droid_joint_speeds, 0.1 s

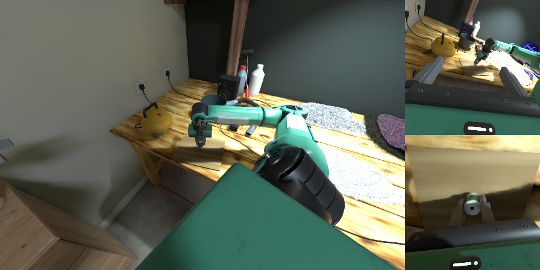R joints 31 72 -39 123 -114 94 91, 457 -408 813, 8 -10 -99, -74 -67 1, 26. L joints 43 24 -9 105 -75 80 -20, 580 118 1104, 5 -99 -13, -96 -8 27, 110. Torso joints 554. Camera 111 -60 1348, 49 -52 -70, -72 -69 0

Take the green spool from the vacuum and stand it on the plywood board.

[-0.08, -0.02, -0.04, -0.04, -0.09, -0.10, -0.01, 0.80, 0.00, 0.00, 0.00, 0.00, 0.00, 0.00, 0.00, 0.00, 0.000]
